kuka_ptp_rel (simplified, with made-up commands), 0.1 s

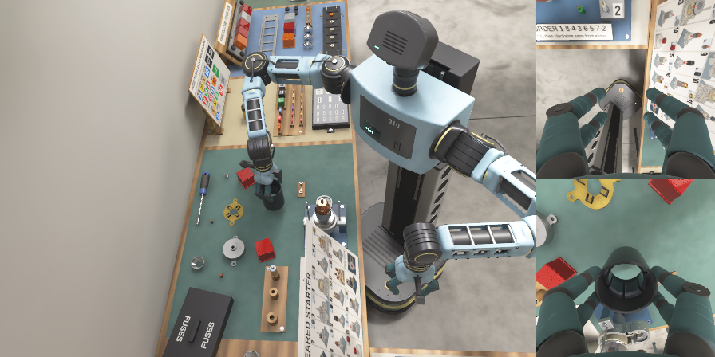R joints 82 67 -96 121 -100 80 28, 401 -247 913, 0 1 -100, -89 -45 0, 61, tips 19 -38 131, 19 39 131, -19 41 131, -19 -40 131. L joints 137 77 -124 118 -76 95 -6, 397 328 1080, 0 -1 -100, 71 -71 1, 50, tips 19 33 131, 19 -33 132, -19 -33 131, -19 34 131. Torso joints 725. Base. Camera 801 520 2124, -28 -53 -80, -76 63 -16

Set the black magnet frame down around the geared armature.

R: PTP_REL {A1 1.88, A2 -0.95, A3 1.96, A4 0.84, A5 2.58, A6 2.76, A7 1.59}
R: GRIP(46.2)
L: GRIP(50.4)
